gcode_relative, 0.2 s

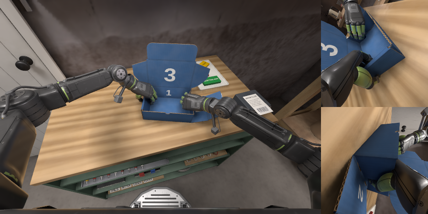R 544 -141 28, 75 -2 -66, 3 100 0, 0, tips 18 44 123, 18 55 126, 5 53 126, -12 50 121, -29 49 109. L 551 74 29, 21 3 -98, 5 100 4, 24, tips 16 -34 122, 22 -73 126, 4 -72 125, -12 -71 121, -27 -68 109. Base. Head 0 52. Camera 98 0 560, 62 0 -79, 0 -100 0

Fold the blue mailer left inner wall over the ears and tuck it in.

T2 G91 G1 X-0.1 Y0.0 Z-3.6 A-0.7 B0.4 C-0.4 S26.0
T2 M100 (thumb) -1.1 2.7 2.0
T2 M100 (index) -1.1 1.4 -0.9
T2 M100 (middle) 0.1 -1.0 0.1
T2 M100 (ring) 0.1 5.0 0.0
T2 M100 (little) 0.1 4.8 0.0
